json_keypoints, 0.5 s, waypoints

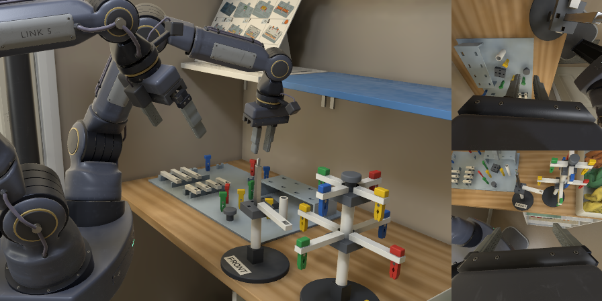R 308 -135 405, 38 41 -83, 73 -68 0, 110. L 486 224 265, -11 18 -98, -86 -52 0, 27. Base. Camera 405 -973 597, -1 96 -28, 100 1 2
{"right": {"points": [262.5, -183.5, 504.9, 260.2, -90.2, 405.3, 355.0, -179.2, 404.7]}, "left": {"points": [499.0, 202.1, 382.0, 465.4, 211.4, 264.8, 505.8, 235.7, 264.6]}, "base": [0.0, 0.0, 0.000]}

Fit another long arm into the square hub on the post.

{"right": {"points": [262.6, -183.1, 504.9, 260.4, -89.9, 405.1, 355.2, -178.9, 404.7]}, "left": {"points": [414.1, 379.3, 325.7, 378.9, 386.3, 208.5, 420.4, 414.3, 208.4]}, "base": [0.1, -0.1, 0.000]}
